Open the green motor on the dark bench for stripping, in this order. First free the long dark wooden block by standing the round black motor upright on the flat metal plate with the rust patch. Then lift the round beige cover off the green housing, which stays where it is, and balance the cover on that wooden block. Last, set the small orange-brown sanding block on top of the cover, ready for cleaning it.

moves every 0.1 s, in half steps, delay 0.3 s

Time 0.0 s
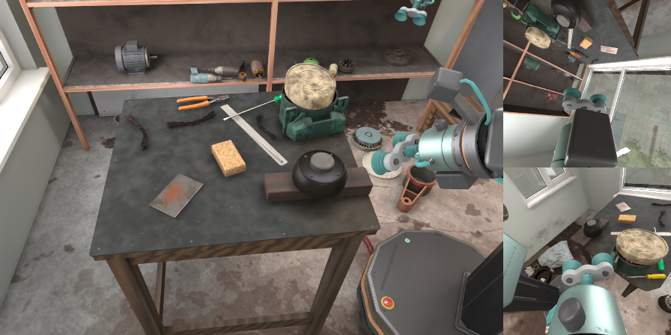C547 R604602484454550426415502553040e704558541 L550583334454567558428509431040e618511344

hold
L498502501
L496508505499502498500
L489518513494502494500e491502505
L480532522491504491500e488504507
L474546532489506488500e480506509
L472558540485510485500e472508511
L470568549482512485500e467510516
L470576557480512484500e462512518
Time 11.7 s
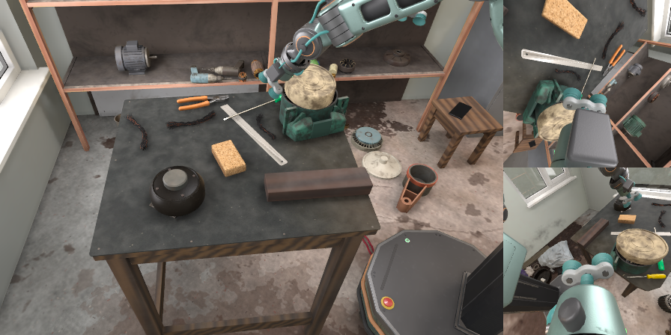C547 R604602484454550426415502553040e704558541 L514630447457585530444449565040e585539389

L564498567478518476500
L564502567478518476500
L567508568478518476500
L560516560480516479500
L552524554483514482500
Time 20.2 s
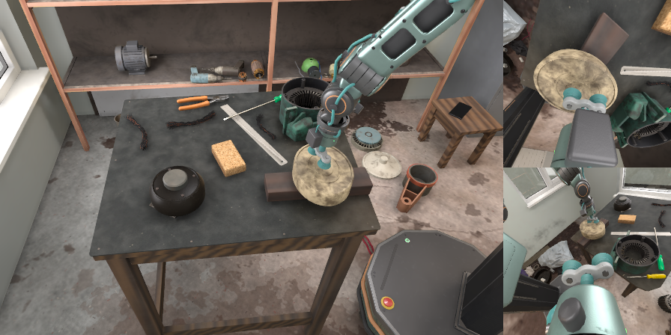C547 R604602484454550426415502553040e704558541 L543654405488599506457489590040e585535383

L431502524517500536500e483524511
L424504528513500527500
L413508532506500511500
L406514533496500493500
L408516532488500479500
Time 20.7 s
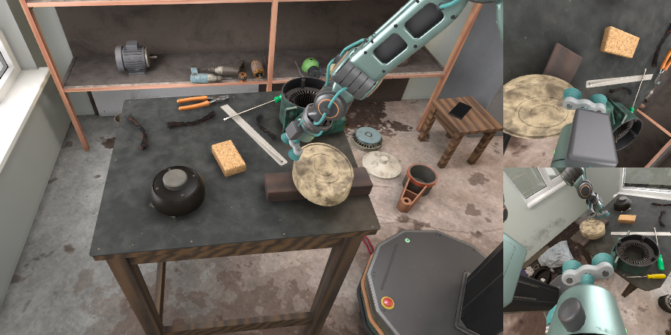C547 R604602484454550426416502553040e704558541 L525652412459589520465464586040e582539384

L413518532485500469500
L416520530484500466500
L423526526483500468500
L435530522486500474500
L454532516491500480500
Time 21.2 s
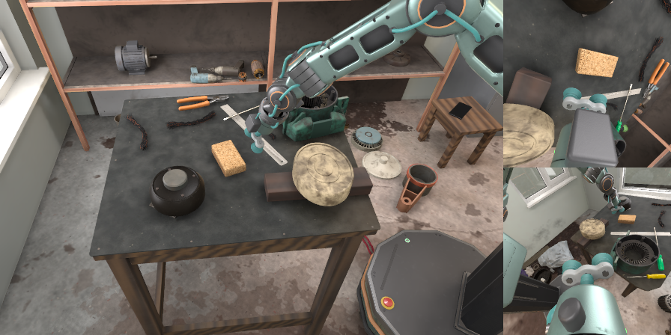C547 R604602484454550426416502554040e704558541 L501656421467593516462471588040e572554387

L473530508493500488500
L488522502496500493500
hold
hold
hold
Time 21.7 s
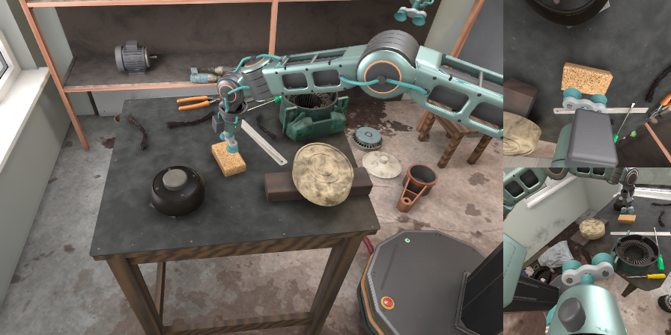C547 R604602484454550426416502554040e704558541 L487664426489599505458491590040e562585390

hold
L498516501500500500460
L498530501
L500536500
L500530500501500502500
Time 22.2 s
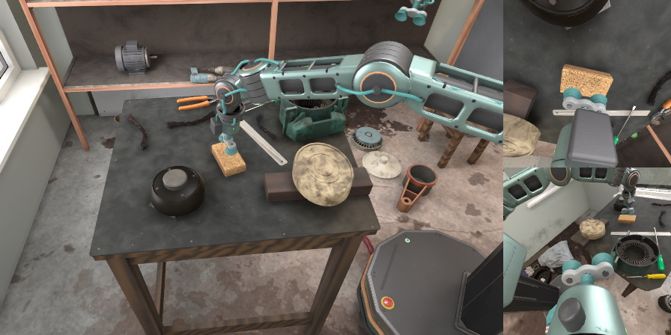C547 R604602484454550426415502553040e704558541 L487665426491599505457492590040e561588390

L500522500
L500518500
L500514500
L500510500
L500510500
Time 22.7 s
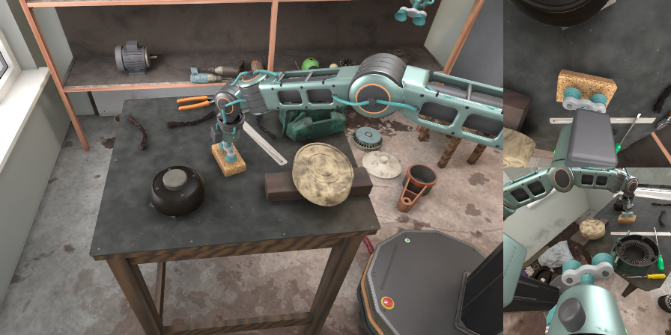C547 R604602484454550426416502553040e704558541 L486672426490599505458491590000e561594390

hold
hold
L500498500
L500486500
L500464500
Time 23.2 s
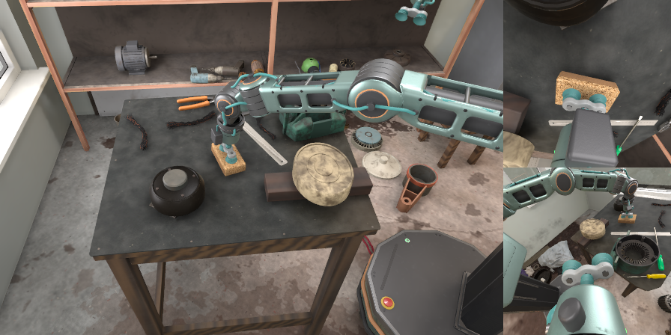C547 R605602484454550426416502553040e704558541 L486674426491599504458492590000e561597390

L502444499
L511424496
L523414492
L546414484
L569424476
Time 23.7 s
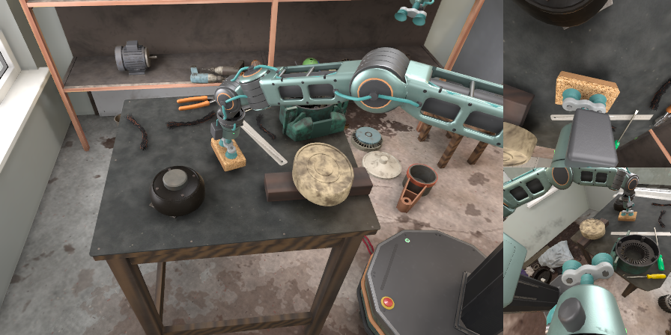C547 R604602484454550426415502553040e704558541 L486667426490599505457491590000e561589390

L587440468
L597456465e556388485
L602470462e557404487
L604480461e556416485
L606490460e554428482
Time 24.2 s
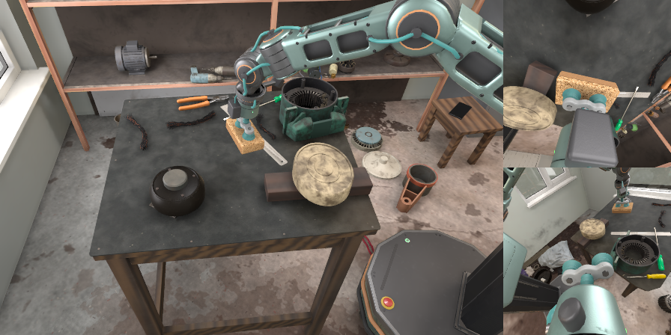C547 R604602484454550426415502553040e704558541 L500647421489599505457491590000e570558387

L604494461e552438483
L602500462e547448486
L596506463e542458489
L579516470
L560524476
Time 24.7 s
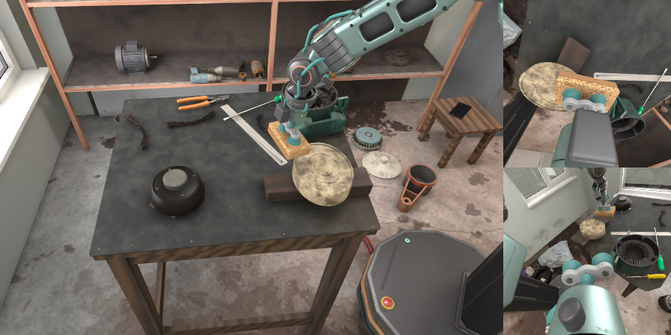C547 R604602484455550426415502553040e704558541 L528643411489599505457491590000e585536383

L535528485
L517526493
L505516497
L502506499
hold
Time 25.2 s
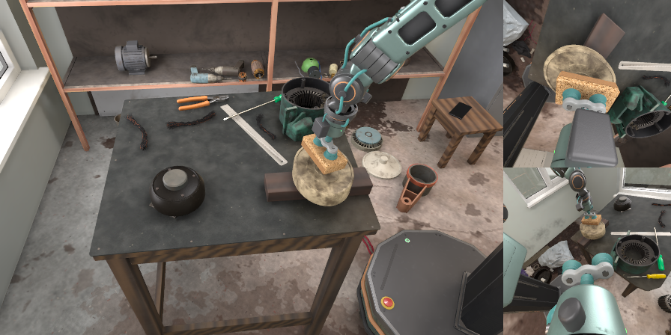C547 R604602484454550426415502553040e704558541 L547647404490599505457491590000e591530382

hold
L498508501
L498516501
L500518500
L499516498
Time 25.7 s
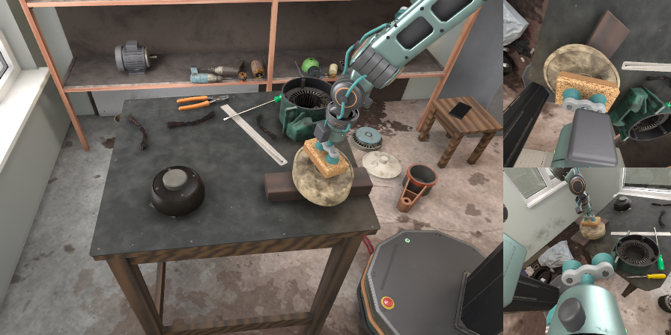C547 R604602484454550426415502553040e704558541 L548649403490599504457492590000e590531382

L499512498
L500510500
hold
hold
hold
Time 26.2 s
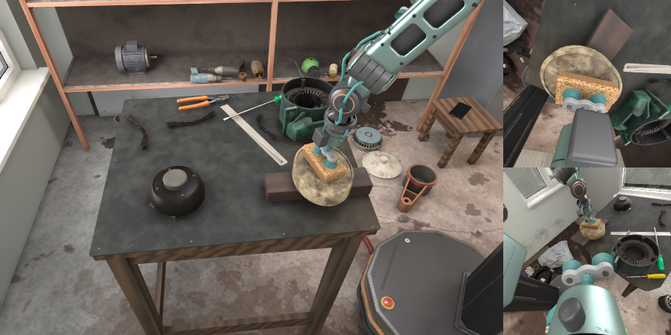C547 R604602484454550426416502553040e704558541 L547653403490599504457492590000e588533383

L500506500503500501530
hold
hold
hold
hold
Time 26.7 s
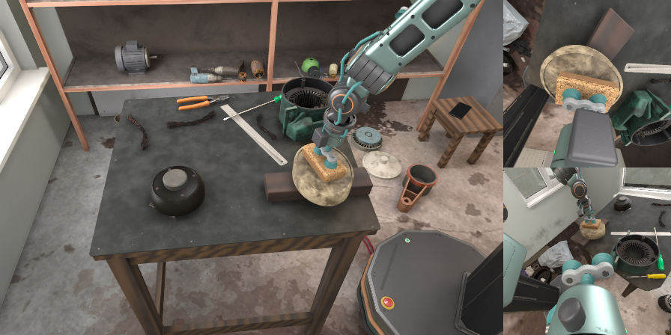C547 R604602484454550426415502553040e704558541 L547653403491600504457493590000e587534384

hold
L500498500
L500496500
L499490498
L499482498
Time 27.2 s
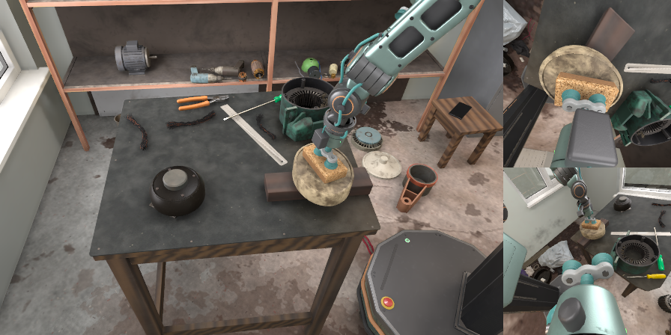C547 R604602484454550426415502553040e704558541 L547654403491599505457492590040e587534384

L502470499503500505500
L502456499507500512500
L504444498512500521500
L505438497515500528500
L509436495517500532500
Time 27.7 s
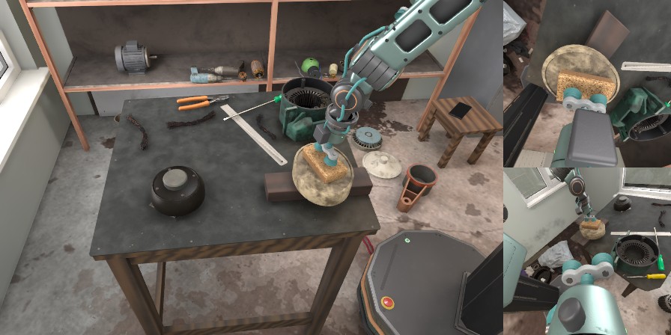C547 R604602484454550426415502553040e704558541 L547649403488599506458489590040e590531382

L511436494517500532500
L514438492517500532500
L516438491517500532500
L516442491516500530500
L516452491514500526500
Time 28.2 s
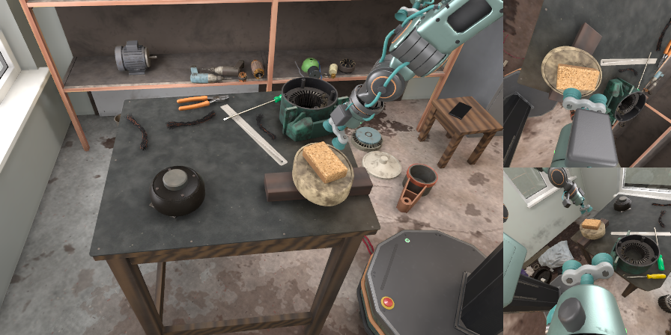C547 R604602484454550426415502553040e704558541 L549633402463591520464466587040e604519374

L512464493511500519500
L509474495508500514500
L505484497505500509500
hold
hold
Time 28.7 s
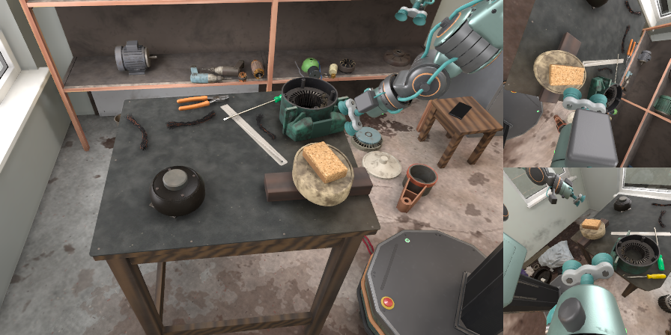C547 R604602484454550426415502553040e704558541 L554620400443576531474448581040e618512367

hold
hold
hold
hold
hold
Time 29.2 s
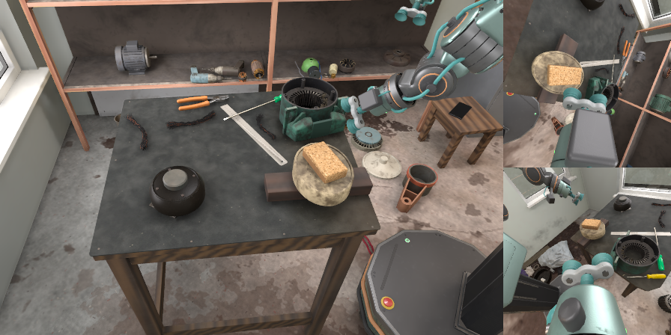C547 R604602484454550426415502553040e704558541 L554618400441574532475446580040e620512365

hold
hold
hold
hold
hold
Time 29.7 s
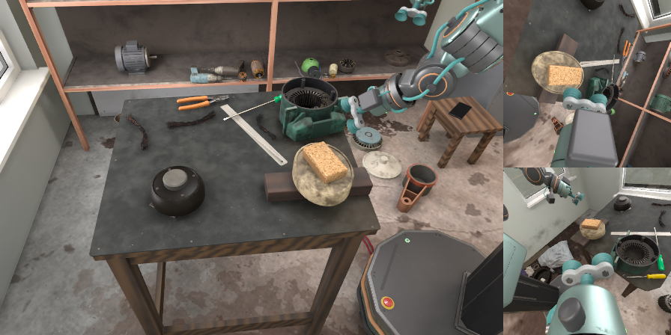C547 R604602484454550426415502553040e704558541 L554618400441574532475446580040e620512365

done
